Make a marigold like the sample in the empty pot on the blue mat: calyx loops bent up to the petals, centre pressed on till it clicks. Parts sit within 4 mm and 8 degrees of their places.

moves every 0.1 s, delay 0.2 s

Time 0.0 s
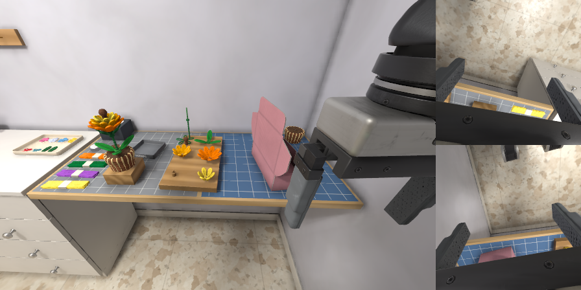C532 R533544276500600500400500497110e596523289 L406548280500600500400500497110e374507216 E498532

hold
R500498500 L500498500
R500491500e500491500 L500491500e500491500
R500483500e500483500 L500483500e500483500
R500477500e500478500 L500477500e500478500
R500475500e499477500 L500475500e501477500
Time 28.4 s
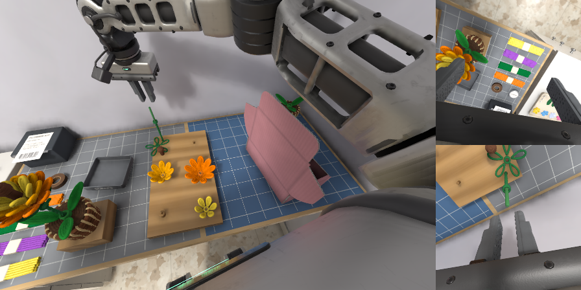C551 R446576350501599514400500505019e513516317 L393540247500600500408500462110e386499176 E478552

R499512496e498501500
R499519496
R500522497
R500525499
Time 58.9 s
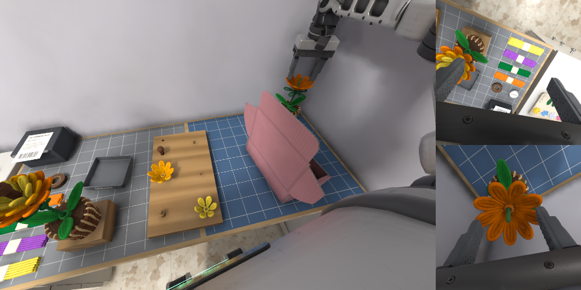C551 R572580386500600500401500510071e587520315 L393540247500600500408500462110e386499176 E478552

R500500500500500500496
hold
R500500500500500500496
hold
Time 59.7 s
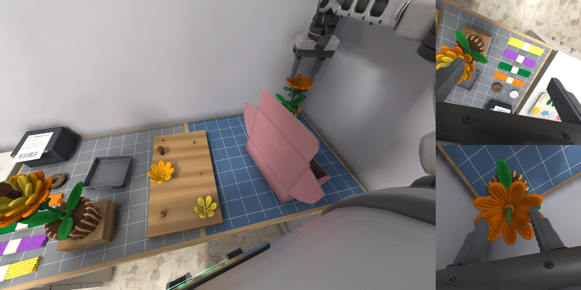C551 R572580386500600500401500510055e587520315 L393540247500600500408500462110e386499176 E478552

R500500500500500500496
hold
R500500500500500500496
hold
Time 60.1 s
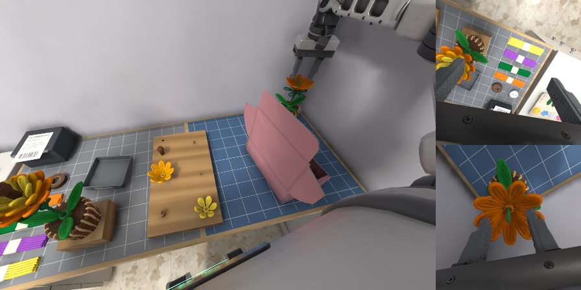C551 R572580386500600500401500510047e587520315 L393540247500600500408500462110e386499176 E478552

R500500500500500500496
hold
R500500500500500500496
hold
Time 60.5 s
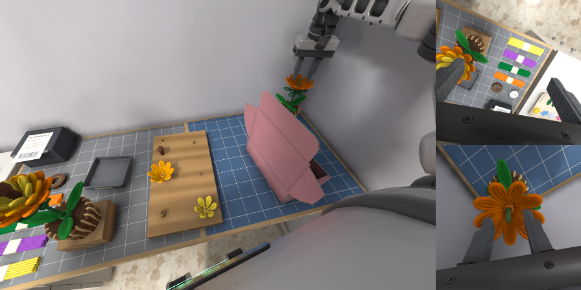C551 R572580386500600500401500510039e587520315 L393540247500600500408500462110e386499176 E478552

R500500500500500500496
hold
R500500500500500500496
hold
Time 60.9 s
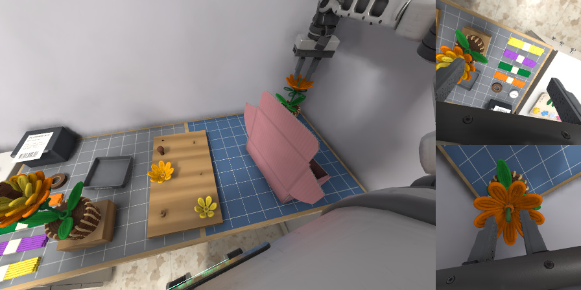C551 R572580386500600500401500510031e587520315 L393540247500600500408500462110e386499176 E478552

R500500500500500500496
hold
R500500500500500500495
hold
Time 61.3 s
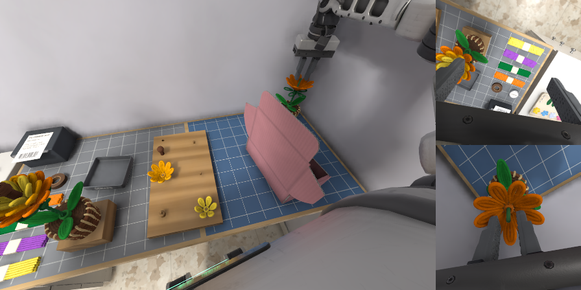C551 R572580386500600500401500510023e587520315 L393540247500600500408500462110e386499176 E478552

R500501500500500500496
R500506500
R500511500500500500496
R500514500
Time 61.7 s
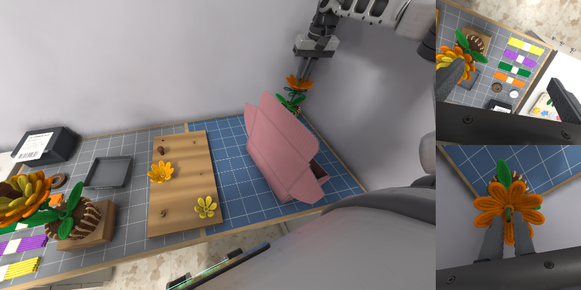C551 R572580386500600500401500510014e587520315 L393540247500600500408500462110e386499176 E478552

R500514500
R500512500
R500508500
R500504500
